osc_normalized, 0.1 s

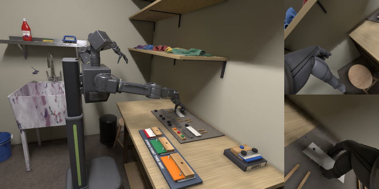R 715 -135 27, 2 9 -100, 100 -8 1, 49, tips 12 8 105, 20 70 105, 6 70 105, -9 34 56, -18 33 50. L 379 449 372, 0 0 -100, -100 0 0, 81, tips 13 10 103, 18 -89 104, 3 -90 105, -11 -90 102, -24 -88 86. Base. Camera -81 -1096 559, 39 86 -31, 92 -40 6

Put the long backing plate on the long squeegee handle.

[0.000, 0.000, 0.000, 0.000, 0.000, 0.000, -0.22, 0.000, 0.000, 0.000, 0.000, 0.000, 0.000, 0.000, 0.000, 0.000, 0.000, 0.000, 0.000, 0.000, 0.000, 0.000, 0.000, 0.000, 0.000, 0.000, 0.000, 0.000, -1.00, 0.000, 0.000, 0.000, 0.000, 0.000, 0.000, 0.000, 0.000, 0.000, 0.000, 0.000, 0.000, 0.000, 0.000, 0.000, 0.000, 0.000, 0.000]
